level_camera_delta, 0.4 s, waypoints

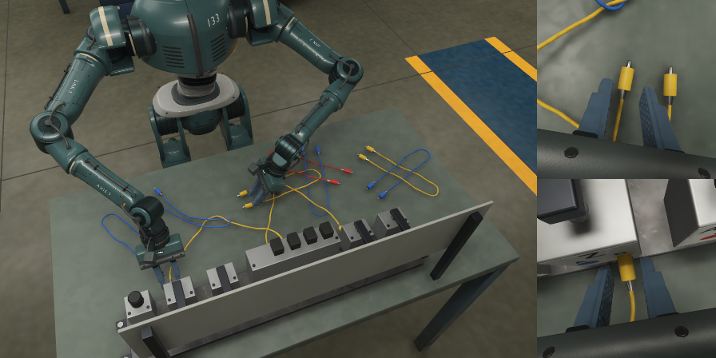R -255 1001 460, 18 87 -46, -94 1 -35, 28. L -45 1017 742, -47 87 -17, -32 1 95, 28. Base. Camera 1056, 0 78 62, 100 0 0

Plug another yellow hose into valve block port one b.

R487457533500500500500 L487522496500500500500 B500500500
